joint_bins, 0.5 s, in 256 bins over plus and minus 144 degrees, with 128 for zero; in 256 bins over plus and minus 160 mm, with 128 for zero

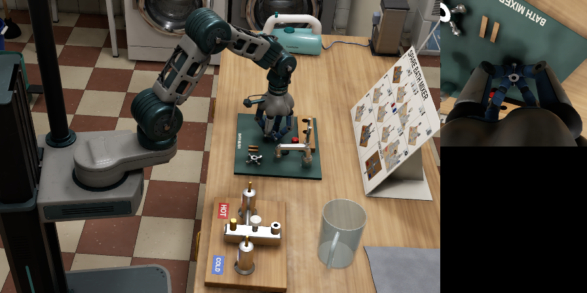R joints -12 -10 27 103 0 50 -36, 589 181 29, 0 0 -100, 53 85 0, 16, tips 0 -16 157, 17 0 157, 0 18 158, -17 0 157. Torso joints 579. Base. Camera 187 -1316 1221, 12 77 -63, 99 -13 3

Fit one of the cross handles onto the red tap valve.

130 127 110 138 129 128 127 1 128 128 128 128 128 128 128 128 128 128 128 128 128 128 128 128
